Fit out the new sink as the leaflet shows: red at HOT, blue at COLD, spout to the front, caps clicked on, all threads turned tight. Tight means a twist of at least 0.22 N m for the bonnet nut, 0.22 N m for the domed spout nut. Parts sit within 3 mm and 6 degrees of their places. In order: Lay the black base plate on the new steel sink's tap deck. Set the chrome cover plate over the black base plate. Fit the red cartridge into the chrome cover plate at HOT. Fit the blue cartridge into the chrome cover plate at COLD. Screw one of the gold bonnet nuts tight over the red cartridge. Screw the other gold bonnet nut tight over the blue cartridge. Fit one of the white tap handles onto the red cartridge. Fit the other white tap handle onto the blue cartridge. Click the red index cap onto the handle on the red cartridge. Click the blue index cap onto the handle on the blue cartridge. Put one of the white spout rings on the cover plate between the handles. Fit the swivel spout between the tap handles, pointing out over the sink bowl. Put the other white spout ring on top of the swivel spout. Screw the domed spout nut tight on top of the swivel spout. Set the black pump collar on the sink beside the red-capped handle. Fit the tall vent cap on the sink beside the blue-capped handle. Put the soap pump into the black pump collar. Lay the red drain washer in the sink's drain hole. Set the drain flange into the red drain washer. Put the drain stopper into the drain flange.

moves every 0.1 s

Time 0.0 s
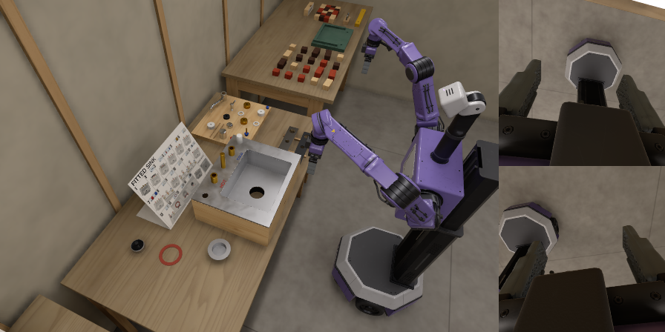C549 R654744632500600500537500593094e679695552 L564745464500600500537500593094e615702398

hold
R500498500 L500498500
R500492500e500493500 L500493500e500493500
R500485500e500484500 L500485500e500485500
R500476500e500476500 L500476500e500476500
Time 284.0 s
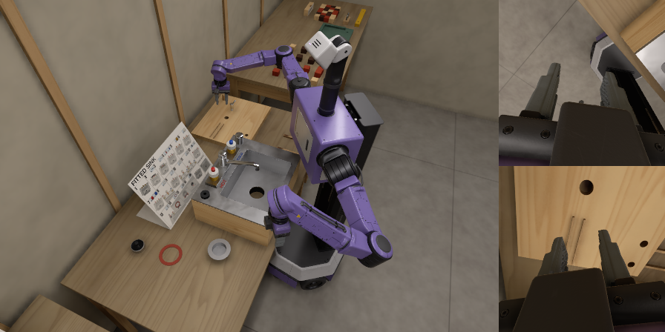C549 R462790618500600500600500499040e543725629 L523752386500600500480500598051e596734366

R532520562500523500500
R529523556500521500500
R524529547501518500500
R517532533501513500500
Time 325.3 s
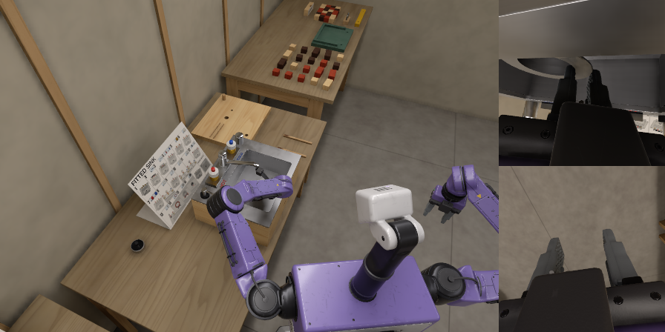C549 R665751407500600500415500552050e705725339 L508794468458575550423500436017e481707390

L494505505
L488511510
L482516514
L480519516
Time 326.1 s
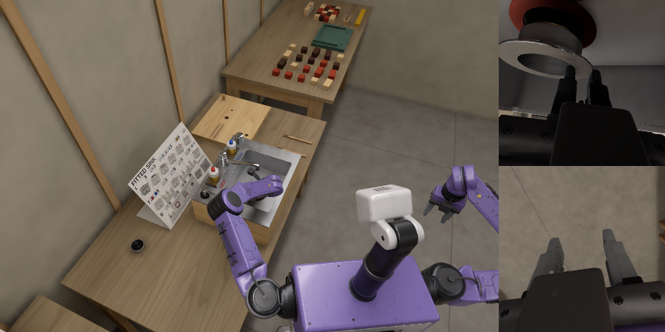C549 R665751407500600500415500552050e705725339 L499802475458576550423500436017e481713391

L498508501e499508501
L500506500
L500506500
L500506500
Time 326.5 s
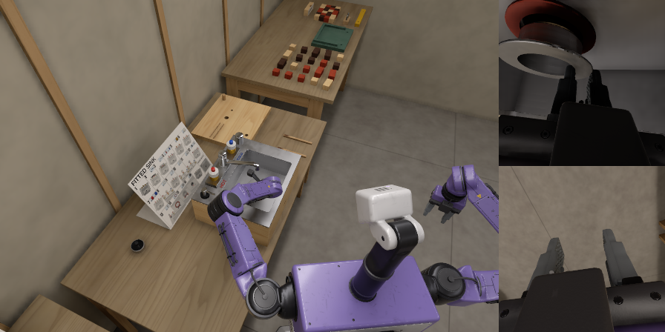C549 R665751407500600500415500552050e705725339 L499804476458575550423500436017e481716392

L500506500
L500506499
L500506499
L500505500
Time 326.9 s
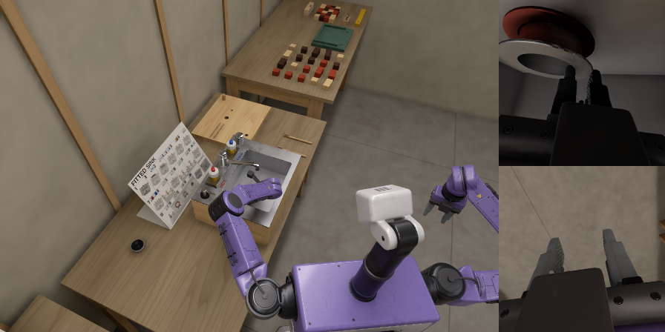C549 R665751407500600500415500552050e705725339 L499807475458576550423500436017e482717392

L500504500
hold
hold
hold
L500504499
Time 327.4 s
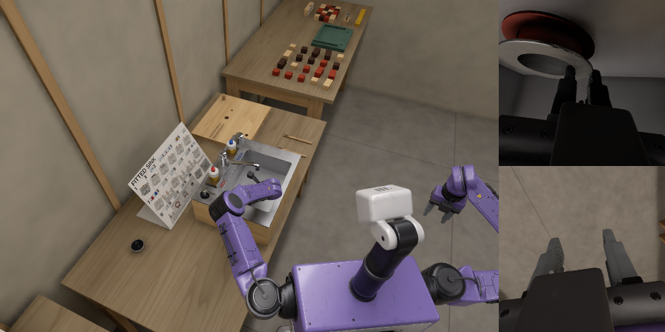C549 R665751407500600500415500552050e705725339 L499807476458575550423500436017e482717392

L500507500
L500511500
L501510500
L501508500
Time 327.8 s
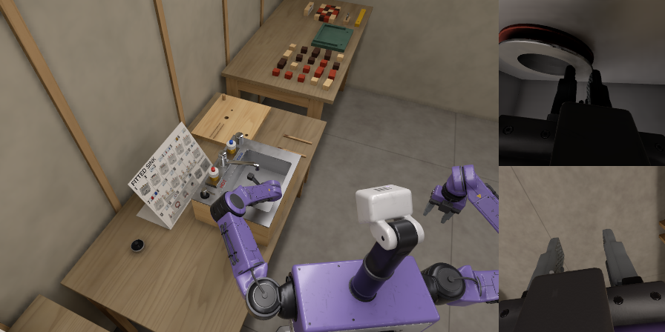C549 R665752407500600500415500552050e705725339 L499811476458575550423500436017e483719393

L500504500500500500517
hold
hold
L500500499
L501498499
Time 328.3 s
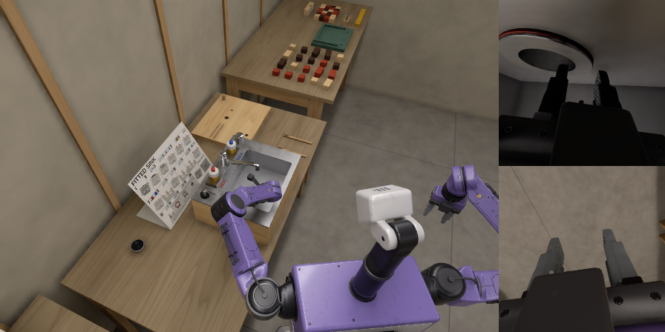C549 R665751407500600500415500552050e705725339 L499811476458575550423500436034e483720393

L503488497
L507475494e494485496
L516461487e492475493
L523451480e493468491
